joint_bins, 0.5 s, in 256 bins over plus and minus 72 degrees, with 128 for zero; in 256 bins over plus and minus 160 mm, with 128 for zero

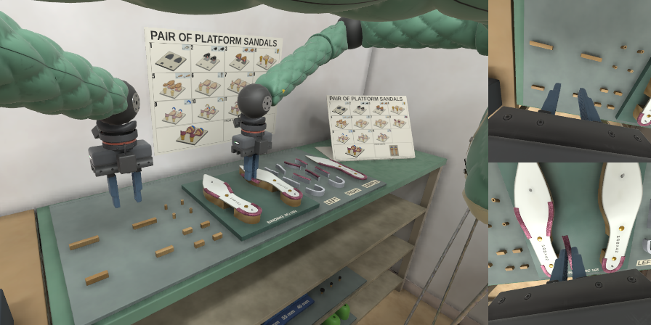R joints 92 21 -114 111 -97 67 -84, 633 57 111, 0 0 -100, -9 -100 0, 9. L joints 91 62 -110 109 83 -72 37, 709 382 131, 0 0 -100, -20 -98 0, 34. Torso joints 786. Camera 171 621 441, 61 -70 -37, -74 -67 4

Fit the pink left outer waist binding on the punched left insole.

124 114 129 117 129 128 131 13 128 128 128 128 128 128 128 78 126
